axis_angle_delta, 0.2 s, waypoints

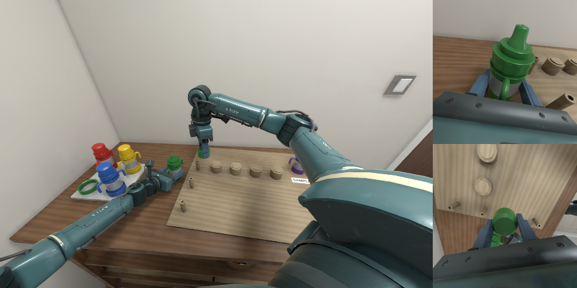R 502 -268 1003, -1 0 -100, -96 28 1, 48. L 611 -173 863, 50 -81 -30, -86 -52 -1, 57. Base. Head -35 34. Camera 102 -51 1339, 68 -47 -56, -57 -82 0

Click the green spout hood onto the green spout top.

right position: 3.8 3.4 0.6; rotation: -0.02 -0.98 0.21 0.4; gripper: 4.3
left position: 0.0 0.0 0.0; gripper: 4.8
base: 0.0 0.0 0.0
head: 0.1 0.0
